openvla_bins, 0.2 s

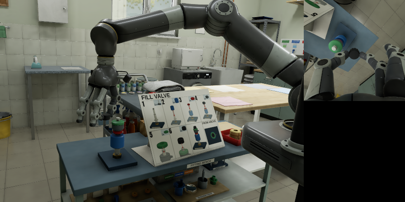R -170 44 883, -5 97 23, -49 17 -85, 28, tips 0 -27 176, 30 96 176, 0 24 178, -30 95 176. Camera 1259, 5 -97 -23

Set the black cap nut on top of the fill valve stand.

135 121 137 131 80 117 23 128 128 128 128 128 128 128 128 128 128 128 128
